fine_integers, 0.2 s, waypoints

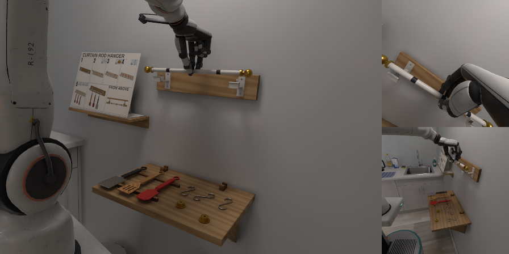R 681 201 477, 37 7 -93, 91 20 37, 11, tips 22 49 176, 34 81 178, 9 82 178, -14 61 79, -31 59 72. Base. Camera -42 -453 448, 73 65 -20, 67 -74 7
68102,20076,47667,18007,22271,4208,1053,2155,4926,17612,3414,8056,17811,925,8161,17755,-1405,6112,7940,-3129,5936,7237,0,0,0

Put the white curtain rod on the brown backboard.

68066,20011,47851,17951,22189,4333,0,2360,6643,17056,3167,7035,17511,817,7371,17396,-1422,6148,7908,-3076,5934,7242,-11,-5,0
